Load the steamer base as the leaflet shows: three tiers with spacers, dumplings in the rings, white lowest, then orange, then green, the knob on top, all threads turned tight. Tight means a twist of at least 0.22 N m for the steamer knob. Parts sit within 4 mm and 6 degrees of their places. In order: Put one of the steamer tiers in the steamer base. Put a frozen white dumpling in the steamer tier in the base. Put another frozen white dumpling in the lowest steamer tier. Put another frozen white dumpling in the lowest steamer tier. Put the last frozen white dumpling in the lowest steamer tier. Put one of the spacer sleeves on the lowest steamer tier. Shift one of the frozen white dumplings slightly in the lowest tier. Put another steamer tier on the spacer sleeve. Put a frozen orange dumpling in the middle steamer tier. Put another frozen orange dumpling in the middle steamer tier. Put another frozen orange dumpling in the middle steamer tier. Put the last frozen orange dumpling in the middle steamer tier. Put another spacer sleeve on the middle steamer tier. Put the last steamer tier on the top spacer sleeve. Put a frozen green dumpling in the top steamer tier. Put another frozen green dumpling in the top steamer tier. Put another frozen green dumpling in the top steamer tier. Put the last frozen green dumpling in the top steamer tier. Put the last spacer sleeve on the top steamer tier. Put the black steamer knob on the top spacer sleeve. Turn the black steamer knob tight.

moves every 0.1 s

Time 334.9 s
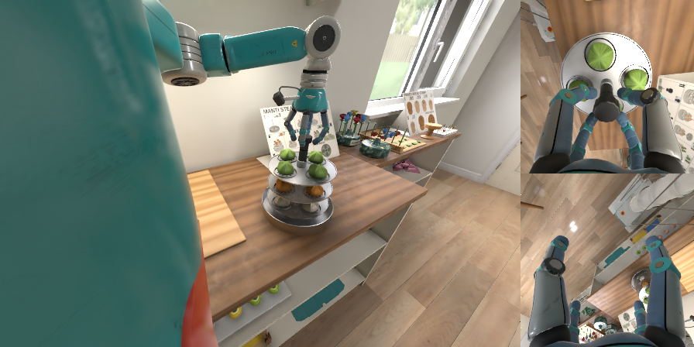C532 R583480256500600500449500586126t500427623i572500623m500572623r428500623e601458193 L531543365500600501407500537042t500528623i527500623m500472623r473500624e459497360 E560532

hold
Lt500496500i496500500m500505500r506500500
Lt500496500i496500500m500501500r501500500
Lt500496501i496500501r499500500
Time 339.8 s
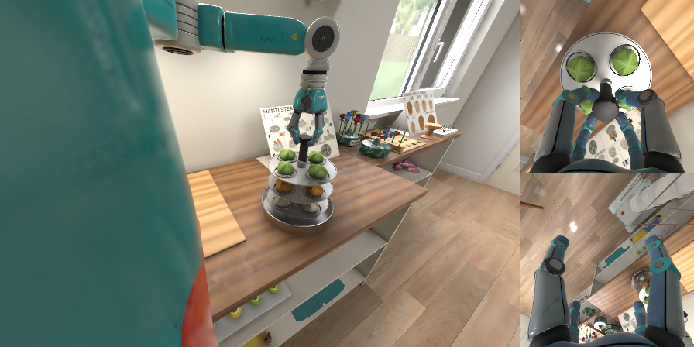C532 R583480256500600500449500586126t500427623i572500623m500572623r428500623e601458193 L531543365500600500414500449038t500524622i525500623m500473623r474500623e459483363 E560532

L499499500501447500500m500500499
L499499499500446500500m500501500
L499498500500447499500m500501500
L499498499500446499500
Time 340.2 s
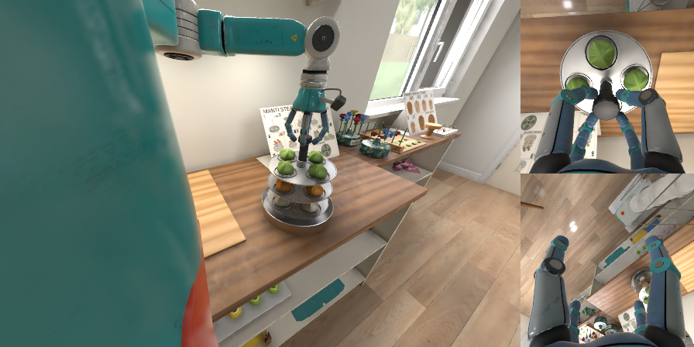C532 R583480256499600500449500586126t500427623i572500623m500572623r428500623e601458193 L531543365500600500477500403039t500525622i526500623m500472623r473500623e459485362 E560532

L499498499500447500500
L500499499500447500500i499500499
L500499500501446500500
L499499500501446500500t500501500i500500499
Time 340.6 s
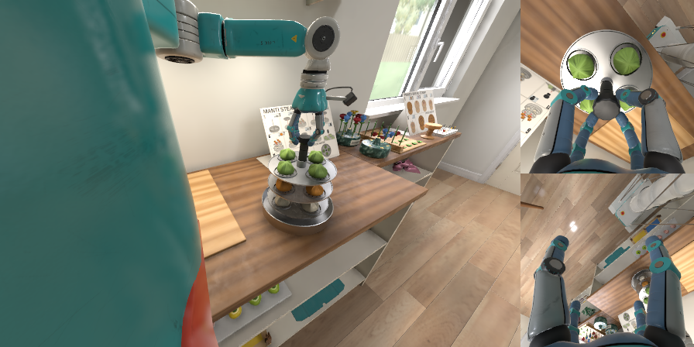C532 R583480256500600500449500586126t500427623i572500623m500572623r428500623e601458193 L531543365500600500554500416039t500525622i526500623m500473623r473500623e459487362 E560532

L499498500500447499500i501500500
L499498499500447499500
L499499499501446500500
L499499499501447500500r499500500
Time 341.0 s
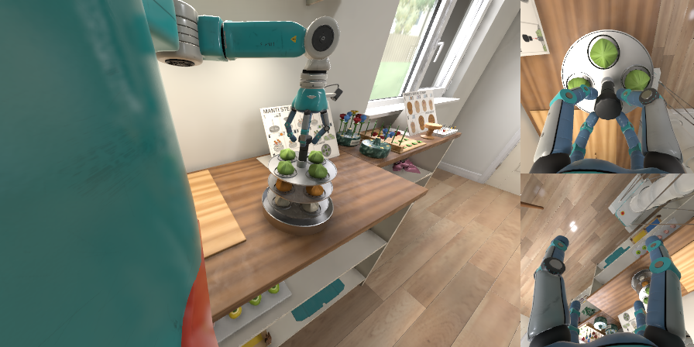C532 R583480256500600500449500586126t500427623i572500623m500572623r428500623e601458193 L531543365500600500598500479040t500526623i526500622m500473623r473500623e459488362 E560532

L499498500500447499500
L499499500500446499500
L499499499500446500500t500501500
L500498499500447500500
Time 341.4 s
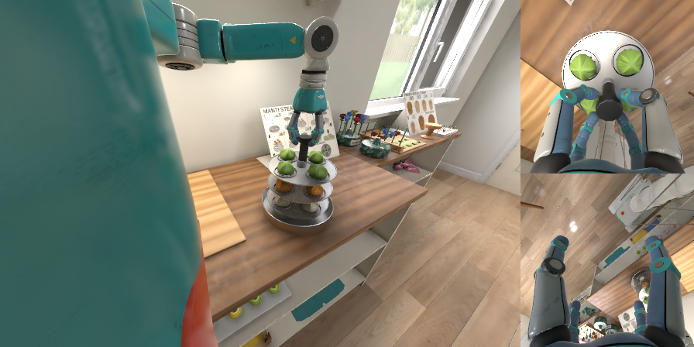C532 R583480256500600500449500586126t500427623i572500623m500572623r428500623e601458193 L531543365500600500583500556040t500526623i526500622m500473623r473500623e458490361 E560532

L500498499501447500500
L499499500501447500500i501500501
L499499500500447500500
L499499499500447500500t500501501
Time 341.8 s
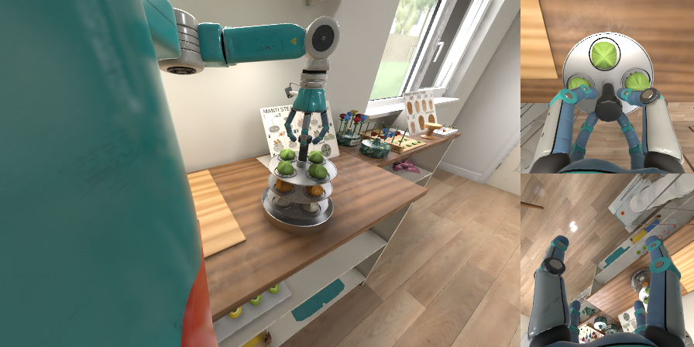C532 R583480256500600500449500586126t500427623i572500623m500572623r428500623e601458193 L531543365500600500518500598041t500527623i527500623m500473623r472500623e459492361 E560532

L499499499500447499500
L500498499501447499500m500499500
L499498500501447500500
L499499500500447500500
